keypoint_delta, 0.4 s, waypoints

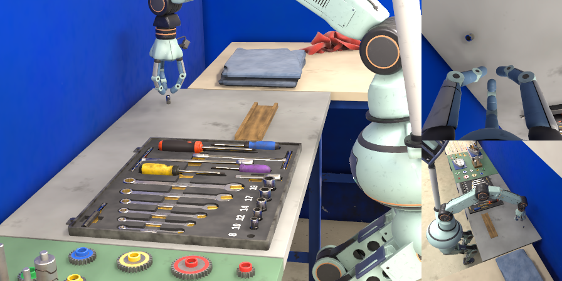R -154 553 1974, -5 100 0, 40 3 -92, 20, tips 0 -18 147, 16 9 147, -15 9 147. Base. Camera 1423, -2 34 94, 100 5 0

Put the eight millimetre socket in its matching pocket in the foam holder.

R490516573517502499508500496t500501500i500500500m500500500 B500500500
